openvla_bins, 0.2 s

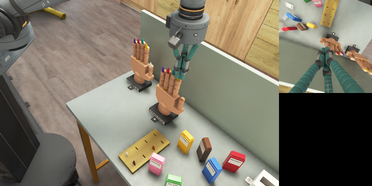R 133 -59 686, 0 73 68, -98 12 -13, 2. Base. Camera 682, 4 -70 -71

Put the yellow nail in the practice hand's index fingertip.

128 129 128 128 128 128 0 128 128 128
